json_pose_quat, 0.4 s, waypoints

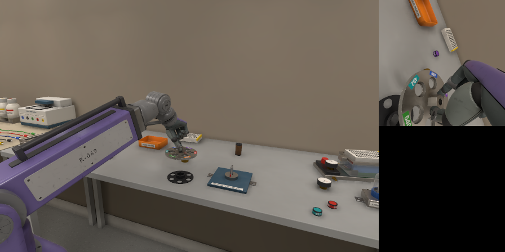R 629 -135 111, 12 -34 -93, 95 33 0, 4, tips 15 29 122, 16 63 122, 7 33 70, -8 29 64, -17 31 56. Base. Camera -132 -501 431, 88 38 -27, 40 -92 0
{"arm": {"position": [0.629, -0.135, 0.111], "rotation": [0.150, 0.570, 0.801, -0.107], "gripper": 0.004, "thumb": [0.015, 0.029, 0.122], "index": [0.016, 0.063, 0.122], "middle": [0.007, 0.033, 0.070], "ring": [-0.008, 0.029, 0.064], "little": [-0.017, 0.031, 0.056]}, "base": [0.000, 0.000, 0.000]}

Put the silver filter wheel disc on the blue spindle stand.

{"arm": {"position": [0.631, -0.198, 0.112], "rotation": [0.122, 0.735, 0.652, -0.141], "gripper": 0.000, "thumb": [0.016, 0.043, 0.117], "index": [0.017, 0.050, 0.119], "ring": [-0.008, 0.029, 0.063], "little": [-0.017, 0.031, 0.057]}}
